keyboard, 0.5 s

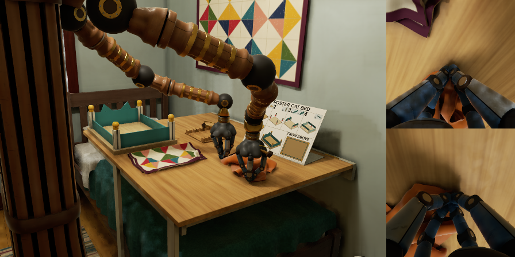R 260 624 1347, 0 100 0, -97 0 22, 0, tips 0 -9 178, 8 1 180, -4 5 181, -16 1 176. L 161 622 1605, 0 100 0, -31 0 95, 4, tips 0 6 182, 7 -5 182, 1 -17 179, -11 0 181. Base. Camera 645, 0 29 96, 100 -2 0

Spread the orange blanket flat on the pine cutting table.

R> d1 w1 L> d2 x4
